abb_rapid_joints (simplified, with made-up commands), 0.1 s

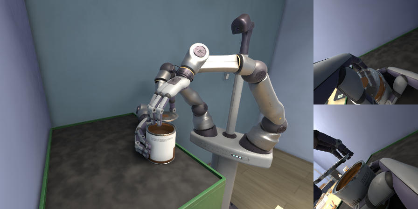R joints 9 32 116 -69 -49 100, 608 -138 56, 11 97 -23, 99 -11 0, 101, tips 16 -7 137, 28 111 138, 6 110 139, -17 110 135. L joints -46 48 58 -41 55 50, 597 -133 154, 7 -10 -99, -99 13 -8, 96, tips 17 6 137, 28 -106 137, 5 -108 138, -16 -103 134. Camera 993 139 343, -76 -58 -29, -61 80 1
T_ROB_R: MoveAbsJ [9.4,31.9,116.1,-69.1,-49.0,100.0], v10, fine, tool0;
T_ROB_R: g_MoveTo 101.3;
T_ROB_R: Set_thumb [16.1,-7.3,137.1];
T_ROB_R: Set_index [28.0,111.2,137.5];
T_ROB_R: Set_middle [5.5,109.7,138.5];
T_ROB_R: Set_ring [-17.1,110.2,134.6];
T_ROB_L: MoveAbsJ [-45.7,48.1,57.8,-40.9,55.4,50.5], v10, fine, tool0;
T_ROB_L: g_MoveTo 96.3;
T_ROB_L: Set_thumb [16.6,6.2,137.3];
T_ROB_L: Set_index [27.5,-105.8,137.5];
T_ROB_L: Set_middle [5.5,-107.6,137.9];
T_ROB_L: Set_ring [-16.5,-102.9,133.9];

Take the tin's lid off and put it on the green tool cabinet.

T_ROB_R: MoveAbsJ [9.4,32.0,116.4,-68.8,-49.1,99.2], v20, fine, tool0;
T_ROB_R: g_MoveTo 86.1;
T_ROB_R: Set_thumb [13.1,18.7,140.0];
T_ROB_R: Set_index [29.0,92.9,140.6];
T_ROB_R: Set_middle [5.5,99.1,138.8];
T_ROB_R: Set_ring [-18.1,106.2,135.6];
T_ROB_L: MoveAbsJ [-45.7,48.1,57.9,-41.0,55.4,50.6], v10, fine, tool0;
T_ROB_L: g_MoveTo 81.4;
T_ROB_L: Set_thumb [16.6,-23.1,140.3];
T_ROB_L: Set_index [26.5,-86.8,138.5];
T_ROB_L: Set_middle [5.5,-95.3,137.7];
T_ROB_L: Set_ring [-16.4,-99.7,134.1];
